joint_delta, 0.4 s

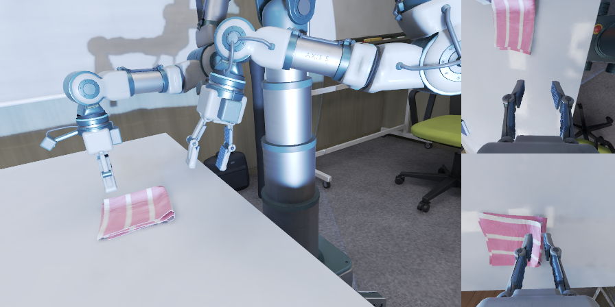R joints 16 -12 -12 76 -8 -94 14, 452 -73 59, 1 0 -100, 0 -100 0, 21. L joints -17 18 -31 131 -1 -87 -55, 274 119 131, 34 -10 -94, -94 0 -34, 50. Torso joints 491. Base. Camera 435 599 334, -37 -86 -36, -90 43 -10

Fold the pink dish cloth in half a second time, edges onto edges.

R499501500504500496499500 L502499501499503497499500 B500500500
